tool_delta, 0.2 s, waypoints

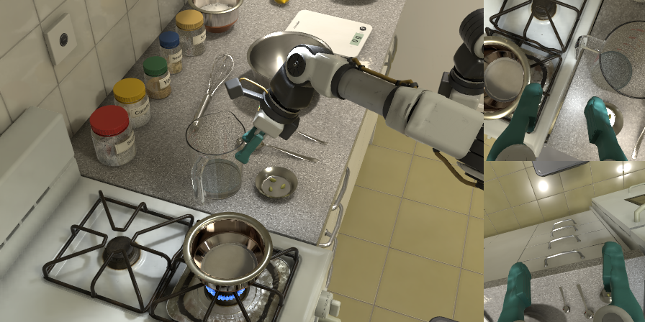R 382 733 804, 0 100 0, -36 0 -93, 72. L 1 727 745, -52 85 -4, 21 17 96, 44. Camera 939, -1 72 70, 100 1 0

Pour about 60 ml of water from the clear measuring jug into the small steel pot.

R500500500500500500500 L513528523502509453500
